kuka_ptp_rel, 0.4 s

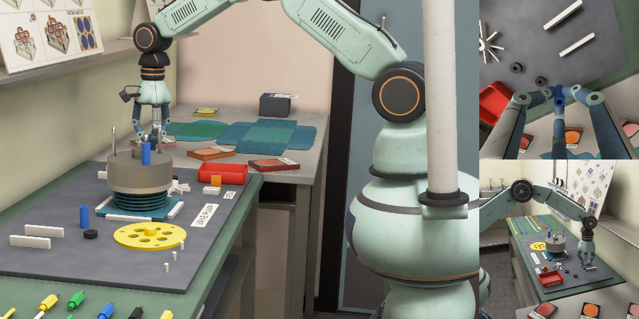R joints 15 41 74 2 58 44, 575 -156 98, 1 0 -100, 50 -87 0, 11, tips 0 -13 147, 12 7 147, -13 8 146. Torso joints 286. Base. Camera 67 1431 465, 17 -95 -24, -98 -18 3

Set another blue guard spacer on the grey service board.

PTP_REL {A1 -0.08, A2 3.71, A3 1.02, A4 0.13, A5 -4.73, A6 -0.15}
GRIP(0.0)
SET_thumb({thumb_x 0.0, thumb_y 1.1, thumb_z 0.1})
SET_index({index_x 0.2, index_y -0.5, index_z -0.4})
SET_middle({middle_x 0.8, middle_y -0.7, middle_z -0.4})
